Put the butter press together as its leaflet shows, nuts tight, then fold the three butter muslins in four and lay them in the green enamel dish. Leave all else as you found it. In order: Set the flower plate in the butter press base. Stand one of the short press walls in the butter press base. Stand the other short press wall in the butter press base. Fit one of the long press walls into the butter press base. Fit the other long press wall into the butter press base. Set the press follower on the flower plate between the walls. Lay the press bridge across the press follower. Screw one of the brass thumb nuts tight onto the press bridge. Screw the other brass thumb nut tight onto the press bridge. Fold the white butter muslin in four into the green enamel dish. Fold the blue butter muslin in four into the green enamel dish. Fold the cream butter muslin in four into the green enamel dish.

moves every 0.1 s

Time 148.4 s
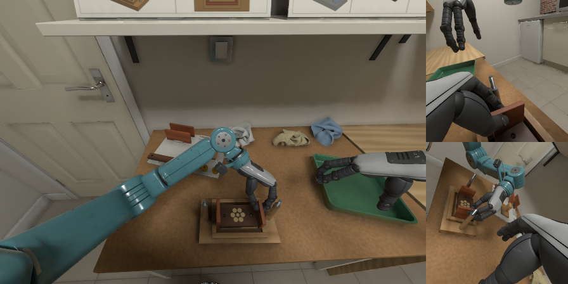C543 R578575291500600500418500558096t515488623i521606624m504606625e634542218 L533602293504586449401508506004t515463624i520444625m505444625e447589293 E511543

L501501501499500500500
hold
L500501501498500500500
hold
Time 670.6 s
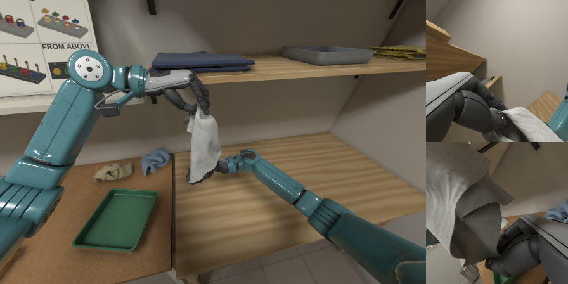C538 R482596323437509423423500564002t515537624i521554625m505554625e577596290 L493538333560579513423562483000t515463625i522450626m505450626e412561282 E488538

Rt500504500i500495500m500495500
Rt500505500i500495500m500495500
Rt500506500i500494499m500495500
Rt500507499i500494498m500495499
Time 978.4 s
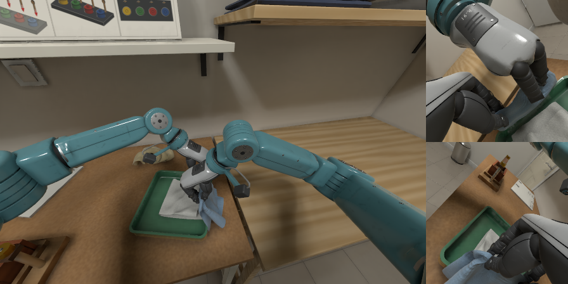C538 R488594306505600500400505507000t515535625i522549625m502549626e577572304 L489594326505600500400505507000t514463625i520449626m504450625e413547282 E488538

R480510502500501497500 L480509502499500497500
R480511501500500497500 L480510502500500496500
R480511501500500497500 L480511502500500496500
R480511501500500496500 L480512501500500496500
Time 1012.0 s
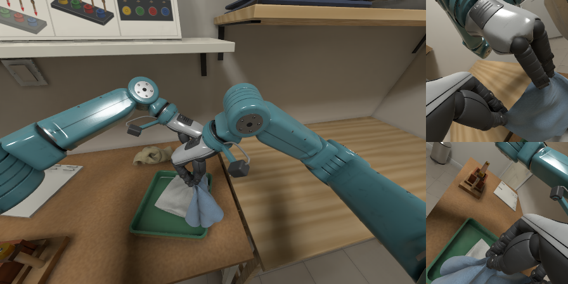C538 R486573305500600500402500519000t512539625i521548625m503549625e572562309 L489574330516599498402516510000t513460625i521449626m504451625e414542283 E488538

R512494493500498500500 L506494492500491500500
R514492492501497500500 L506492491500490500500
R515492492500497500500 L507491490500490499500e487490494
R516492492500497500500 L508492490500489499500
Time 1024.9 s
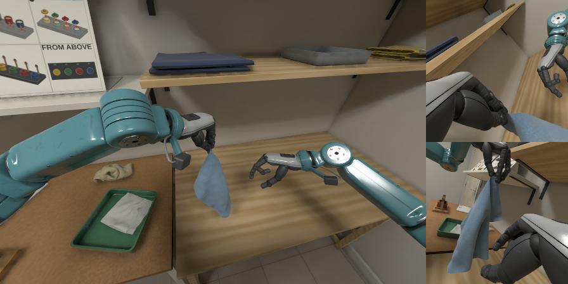C538 R537597324446582480423462550018t515524625i516570625m506543575e618582264 L496562327520594527443534425000t513459625i521449626m504451624e405551281 E488538

hold
hold
hold
hold
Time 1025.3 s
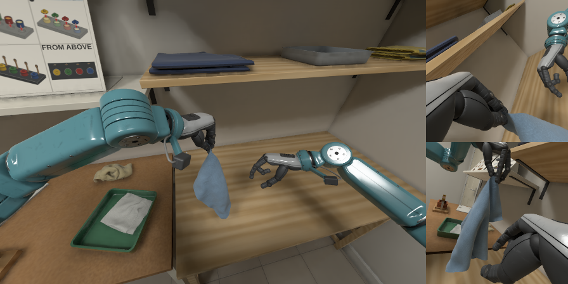C538 R537597324446582480423462550018t515524625i516570625m506543575e618582264 L496562327520594527443534425000t513459625i521449626m504451624e405551281 E488538

hold
hold
hold
hold
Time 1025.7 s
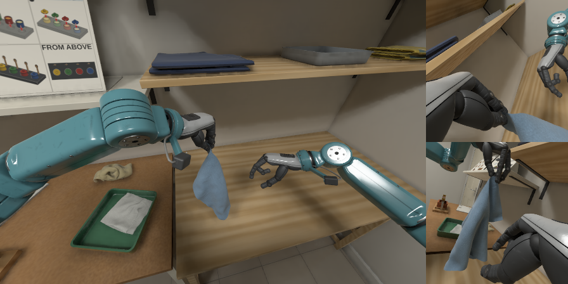C538 R537597324446582480423462550018t515524625i516570625m506543575e618582264 L496562327520594527443534425000t513459625i521449626m504451624e405551281 E488538

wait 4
R500500500499501500500 L500500500500501500500
R500499500498501501500 L500500499500502500500
R500499501497502502500 L500500499500503500500
R500499501497503502500 L500499498500504500500
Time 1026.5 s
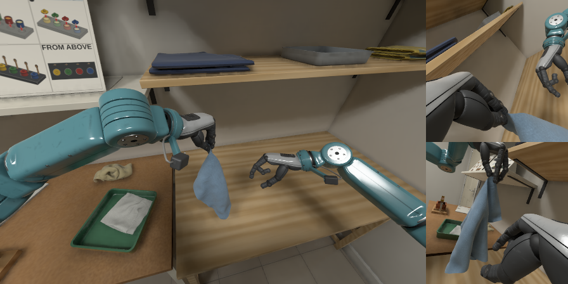C538 R537597324445581479424462553018t515524625i516570625m506543575e618582263 L496562327521594527441534426000t513459625i521449626m504451624e405551281 E488538

R500499501496504502500 L500500497500506501500
R500498501495504502500 L501500497499507501500
R500498501493504503500 L501500496499508501500
R500498502493505504500 L500499496499509501500
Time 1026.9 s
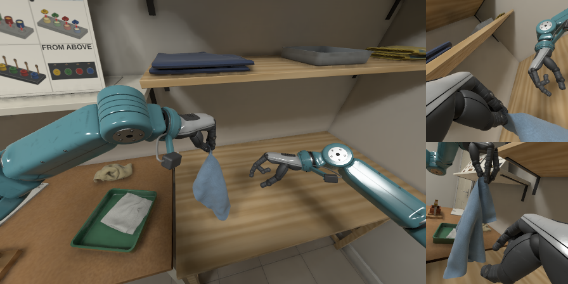C538 R537596325441577476428464560018t515524625i516570625m506543575e619582263 L497562325522595524434532432000t513459625i521449626m504451624e404551281 E488538

R500498502493506504500 L500500496499509501500
R500498501492506503500 L500500496499509501500
R500498501492506503500 L500500496500509502500
R500498501493505504500 L500500496500509502500
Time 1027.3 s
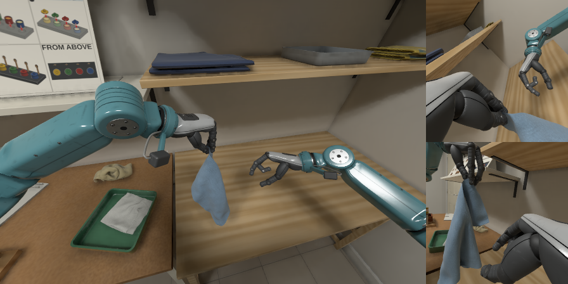C538 R537595325435571473436468570018t515524625i516570625m506543575e619581261 L497562323523595520425530442000t513459625i521449626m504451624e402551280 E488538

R500498501493505504500 L501500496499509501500
R500498502493506504500 L501500496499509501500
R500498501493506503500 L501500496499509501500
R500498501493506503500 L501499496499510501500
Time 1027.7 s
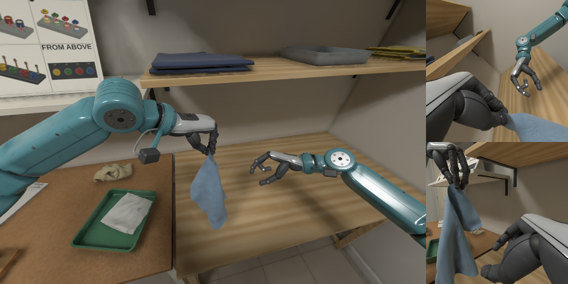C538 R536594326429564472444472578018t515524625i516570625m506543575e620581260 L497562321524596516417528452000t513459625i521449626m504451625e402550280 E488538

R500498501493505504500 L501500496499510501500
R500498502492505504500 L501500496499509501500
R500498502492506504500 L500500496499509502500
R500498501493506503500 L500500496500509502500
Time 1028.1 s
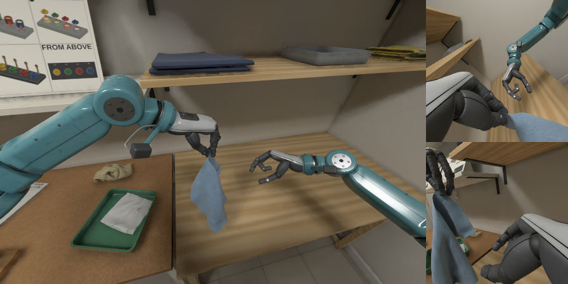C538 R536593326423557471452478585018t515524625i516570625m506543575e620581258 L497562319524597511410526464000t513459625i521449626m504451625e403551280 E488538

R500498501493505503500 L501500496500509501500
R499498501493505504500 L501500496499509501500
R499498501493506504500 L501500496499509501500
R500498501493506503500 L501499496499509501500
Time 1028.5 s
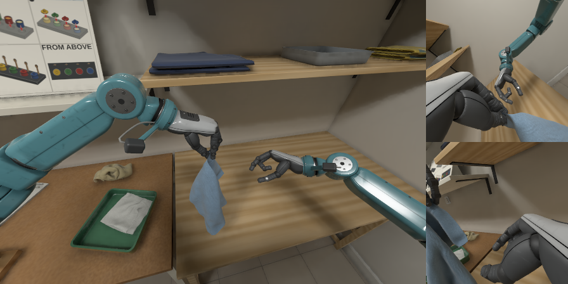C538 R536591327418550472460485591018t515524625i516570625m506543575e621580257 L498562318523597507406524476000t513459625i521450626m504450625e405551281 E488538

R500498500493505503500 L501499495499509501500e504496503
R500498501493505504500 L500500496500509502500
R500499501493505504500 L500500496500509502500
R500498501494505503500 L501499496499508501500
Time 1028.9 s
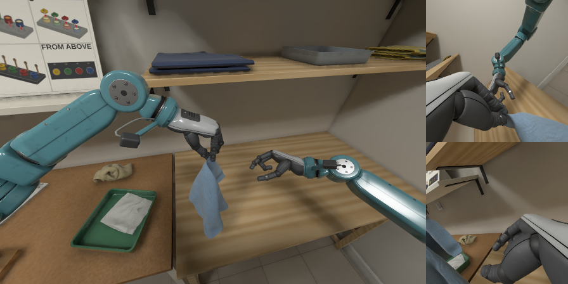C538 R536590327413542473468493594018t515524625i516570625m506543575e622579255 L498562316522598504403522489000t512459625i521450626m504450625e407550282 E488538

R500498500495504502500 L501500497499506501500
R500499500496503502500 L500501498499505501500
R500500501497502502500 L500500498500504501500
R500499501498502501500 L501500499500503500500
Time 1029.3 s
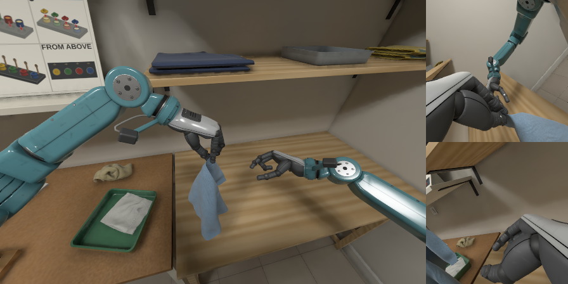C538 R536590327411538475472498596018t515524625i516570625m506543575e623578255 L498562314521598501402521497000t512459625i521450626m504450625e409550283 E488538

hold
hold
hold
hold
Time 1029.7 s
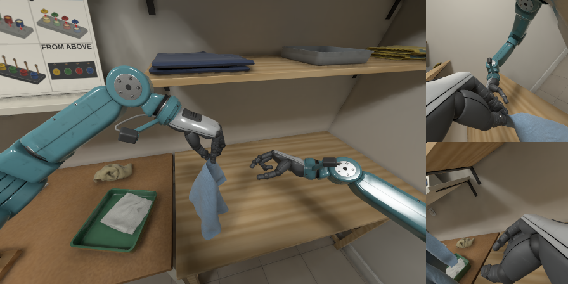C538 R536589327411538476474499596018t515524625i516570625m506543575e623577255 L498562314521598501402521498000t512459625i521450626m504450625e409550283 E488538

hold
hold
hold
hold
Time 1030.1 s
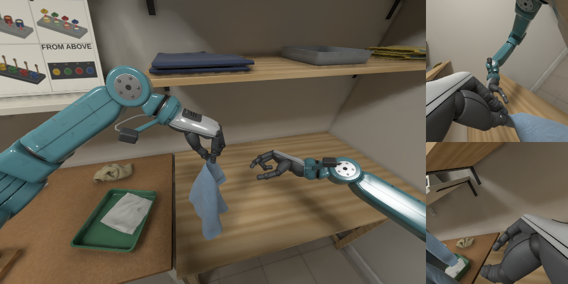C538 R536589327411538476473499596018t515524625i516570625m506543575e623577255 L498562314521598501402521498000t512459625i521450626m504450625e409550283 E488538

hold
hold
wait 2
R497500499498500501500t500504499i500499499
R493499499496501501500t500509498i500494499m500500499e502494504
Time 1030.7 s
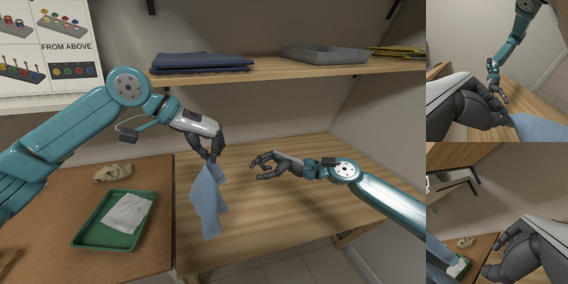C538 R535589327410537475474501596016t515525624i516569625m506543575e623577255 L498562314521598501402521498000t512459625i521450626m504450625e409550283 E488538

R489498499495501502500t500503500i500498500e503491507
R487498498493501502500t500504499i500497500e502492509
R484498497492502503500t501511497i501490497m500500497
R483498497491502503500t500498500i499500500m500500501
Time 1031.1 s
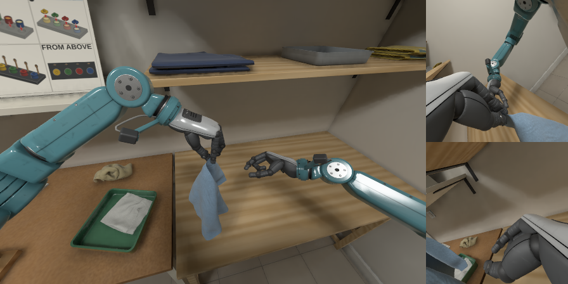C538 R528588326409531474476510596003t516534623i516561624m506543572e624575258 L498562314521598501402521498000t512459625i521450626m504450625e409550283 E488538

R482499496491502503500i499503501
R482500497491502503500t499492502
R482500496491502503500
R482500496492502502500
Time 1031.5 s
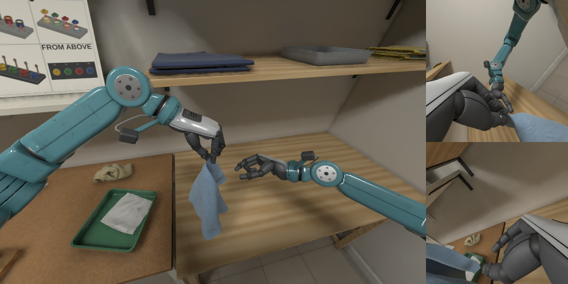C538 R521588324407523472477522595013t515527624i515567625m506543575e623574263 L498562314521598501402521498000t512459625i521450626m504450625e409550283 E488538

R482501496
R482502496
R483503495
R483504495
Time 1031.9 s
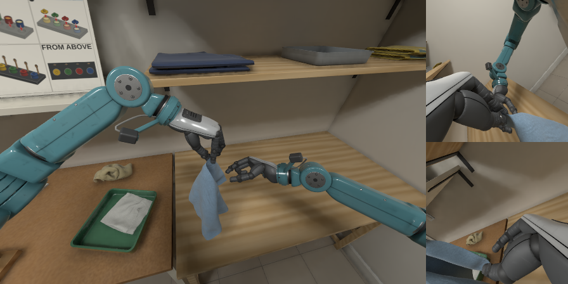C538 R513589323406522473478524595013t515527624i515567625m506543575e620577266 L498562314521598501402521498000t512459625i521450626m504450625e409550283 E488538

R484505495
R486505495
R489504496
R492503498
